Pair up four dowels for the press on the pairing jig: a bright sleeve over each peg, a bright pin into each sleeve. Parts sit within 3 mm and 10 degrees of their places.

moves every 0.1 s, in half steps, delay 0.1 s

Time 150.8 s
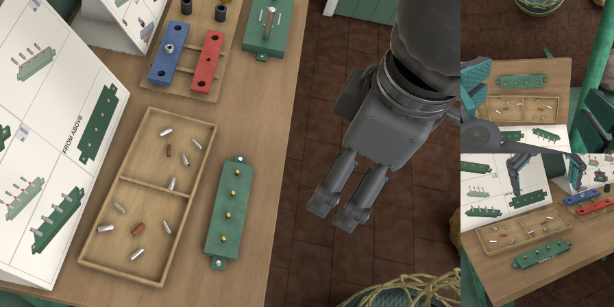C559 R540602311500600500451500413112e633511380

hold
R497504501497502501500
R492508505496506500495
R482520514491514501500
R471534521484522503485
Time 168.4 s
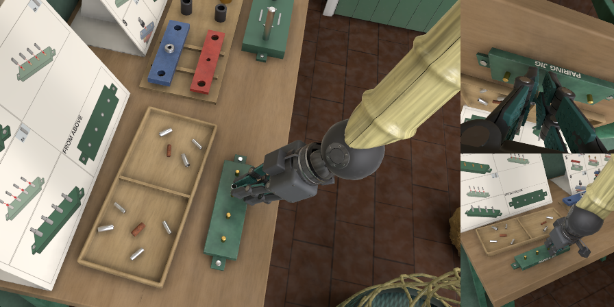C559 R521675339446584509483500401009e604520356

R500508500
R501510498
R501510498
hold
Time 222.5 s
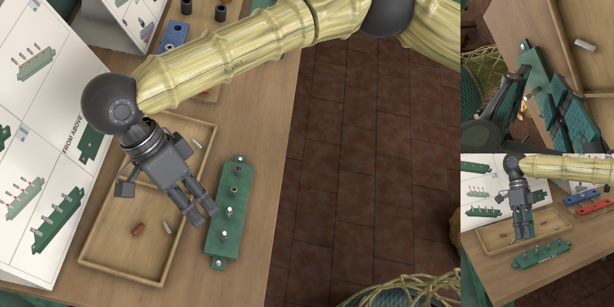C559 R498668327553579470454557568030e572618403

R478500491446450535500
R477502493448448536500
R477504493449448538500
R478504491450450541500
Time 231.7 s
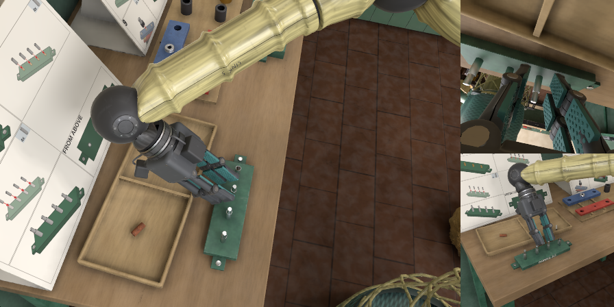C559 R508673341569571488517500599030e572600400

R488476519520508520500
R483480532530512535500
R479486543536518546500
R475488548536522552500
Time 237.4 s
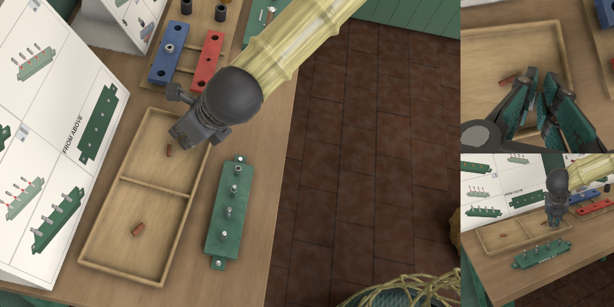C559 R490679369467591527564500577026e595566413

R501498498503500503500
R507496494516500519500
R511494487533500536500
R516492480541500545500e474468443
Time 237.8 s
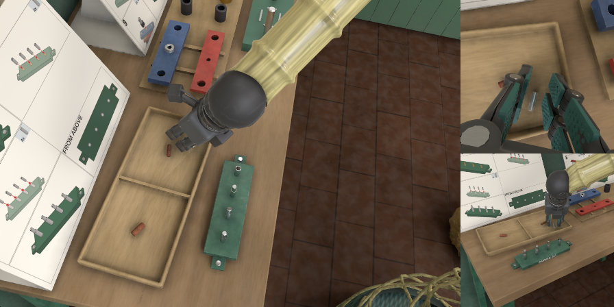C559 R491678369459584534564500577026e594561408

R513492482539500545500e468488449
R508496490523500530500e477496466
Re490500486
hold
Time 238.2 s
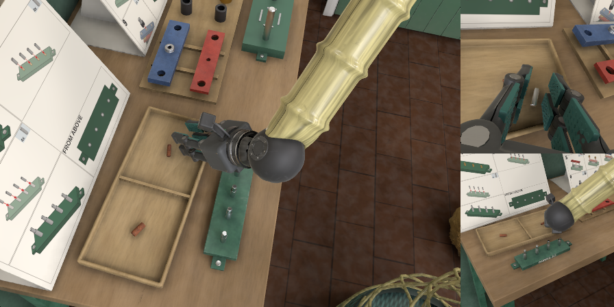C559 R493677366439562550564500577026e590559401

hold
R500500500500500500495
R503504499500498500500
R503508499500496500500
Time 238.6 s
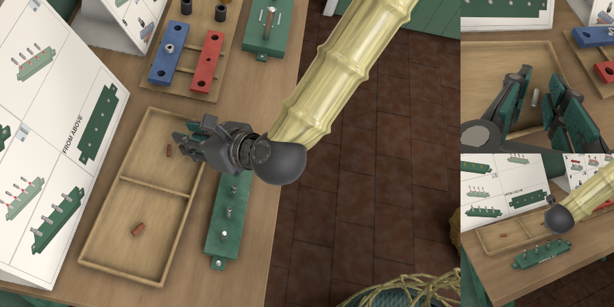C559 R493677366439562550564500577021e590559401

R503510499500496500500
R500500500500500500500
hold
R500500500500500500500
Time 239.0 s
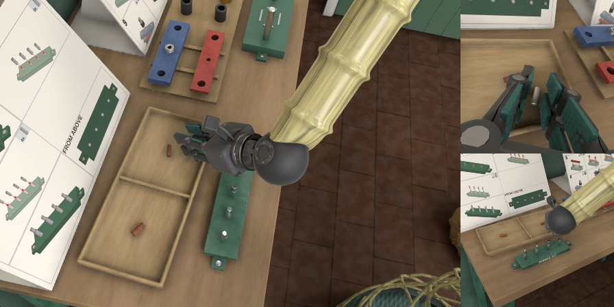C559 R494678366438562549562500578021e590559401

hold
hold
hold
R498500499500500500479
hold
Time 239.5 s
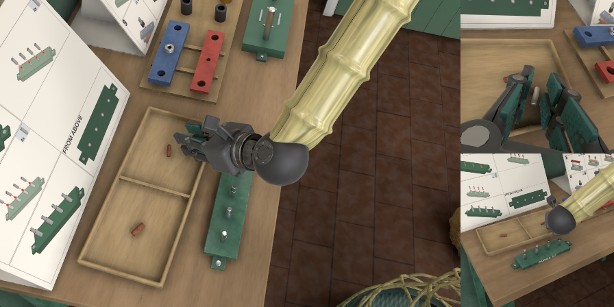C559 R494678366438562549562500578021e590559401

hold
hold
hold
hold
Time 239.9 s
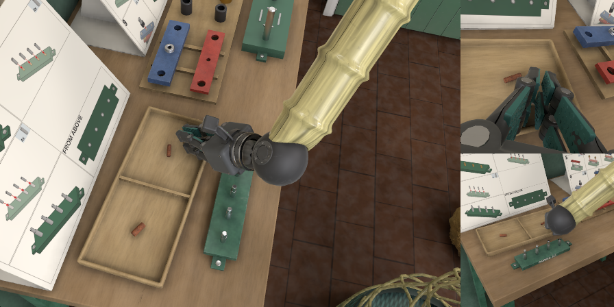C559 R493678366438562549562500578007e590560401

hold
R501490498
R501478498
R506470496499498487500
R512470492496498471500
R515472484491496456500
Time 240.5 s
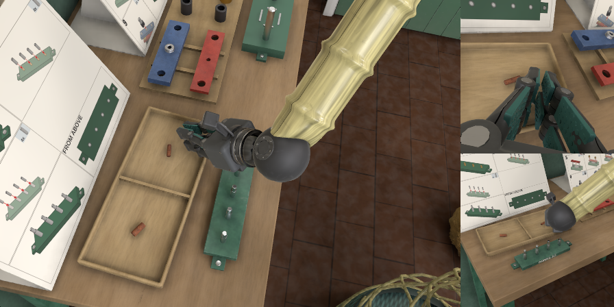C559 R494674366440564549562498579007e592556401

R519476479487494444500
R520478480483492438500e508500512
R524482477477490431500e496530526
R526488478474486428500e484552530
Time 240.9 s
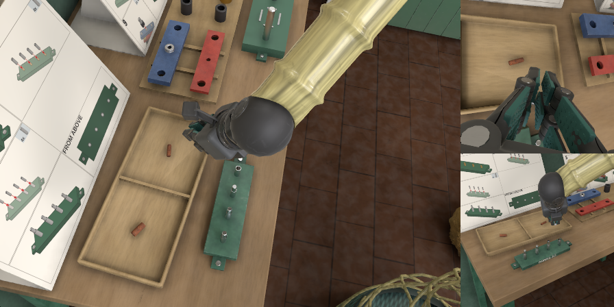C559 R499668361473588538553480583007e595553402

R524492475467484428500
R527494474462484426500
R529498475457484426500
R527504478458484431500
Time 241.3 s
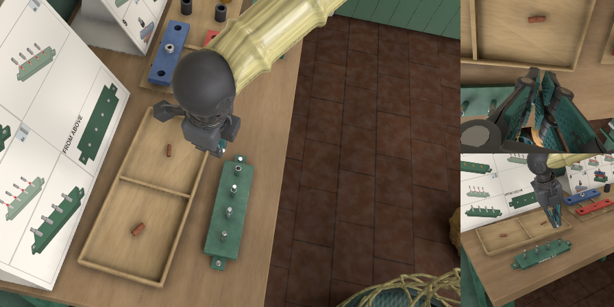C559 R504666357515597518533478592007e590565406

R524510481460488442500
R519512484466492455500
R514514490475494469500
R508516495487496482500
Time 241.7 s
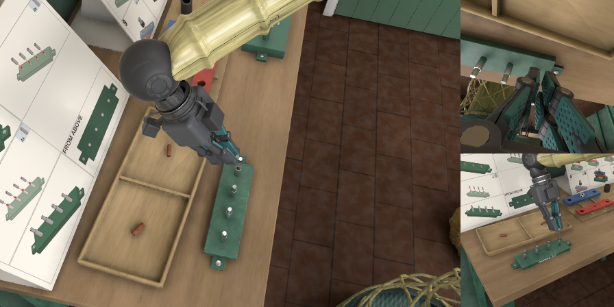C559 R509667352556582492518497598007e580585406

hold
R503504497499500497500
hold
hold
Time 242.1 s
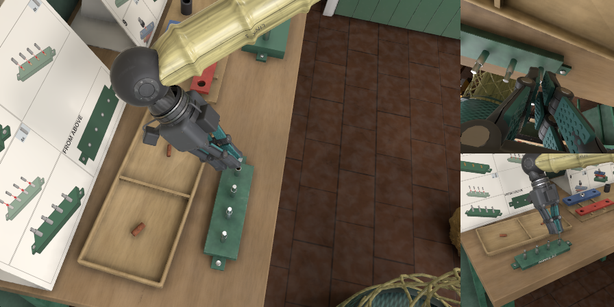C559 R510669351561579490517500599007e579588406

hold
R499504502
R499508502
R499510502
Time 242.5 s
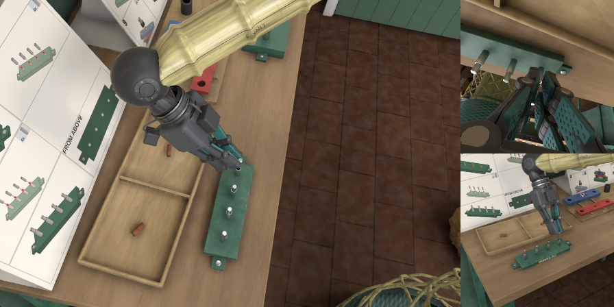C559 R510670352561579490517500599007e579588406

R500510500
R501508498
R501506498
R500506500
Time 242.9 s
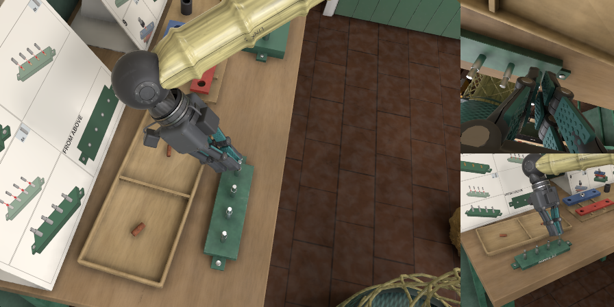C559 R510672352561579490517500599007e579589406

R500506500
R500506500
R500508500
R501510498
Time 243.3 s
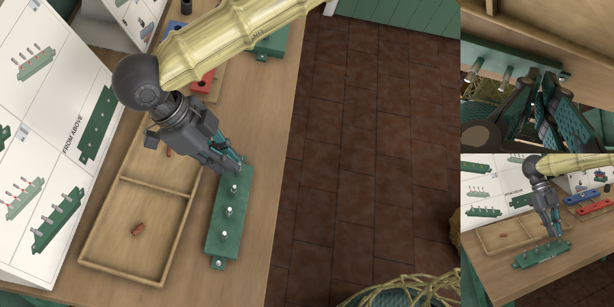C559 R510673352561579490517500599007e579590406

R501510498
hold
hold
hold
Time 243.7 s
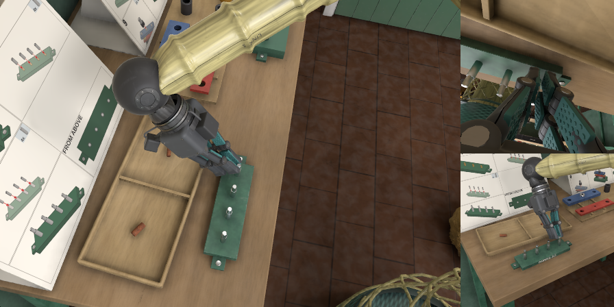C559 R510675352561579490517500599007e578591406

R500500500500500500523
hold
hold
R500500500
R500498500
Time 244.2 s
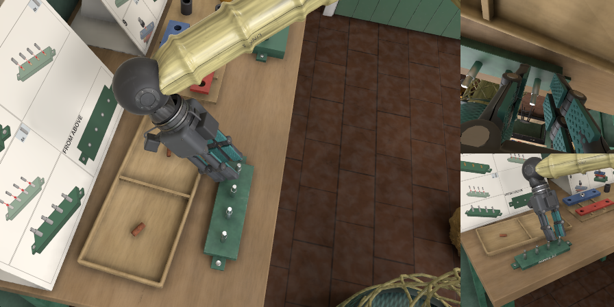C559 R510675352561578489517500599030e578591406

R500488500
R498472499502500501503
R494448500
R485428501500500500540
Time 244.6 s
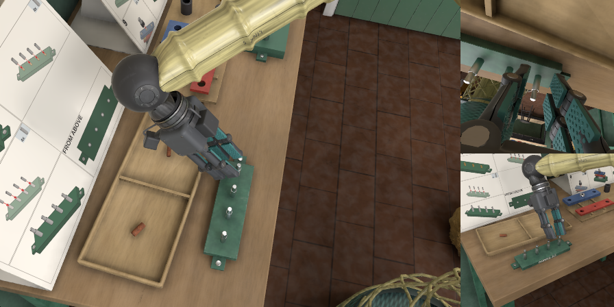C559 R510672352561579490517500599032e579589406

R478416502500500500540
R477418504500500500540
R481442504500500500531
R489468502
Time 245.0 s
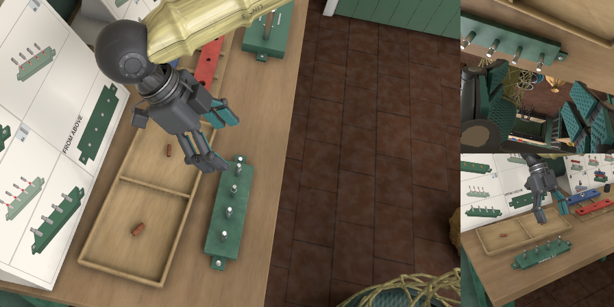C559 R505655353561579490517500599085e579582403

R494490500
R498498499
hold
hold
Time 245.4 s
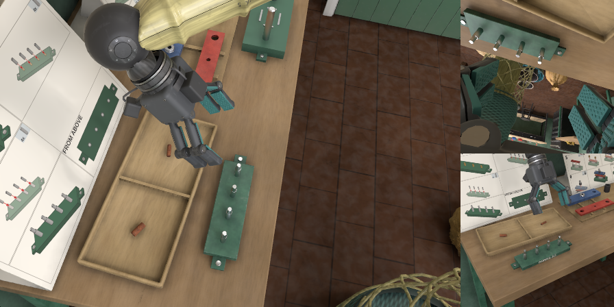C559 R504651353561579490517500599100e579581402

hold
hold
hold
hold
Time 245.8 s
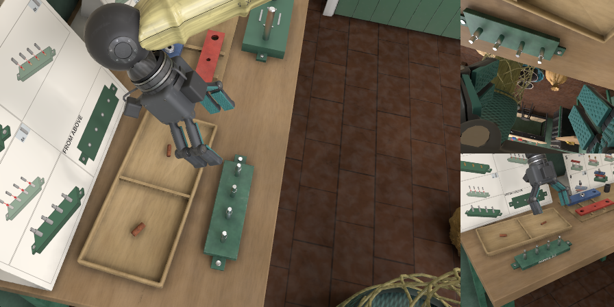C559 R504651353561579490517500599100e579581402

hold
hold
hold
hold
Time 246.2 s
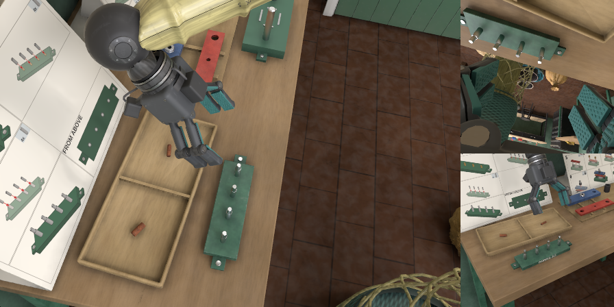C559 R504651353561579490517500599100e579581402

done
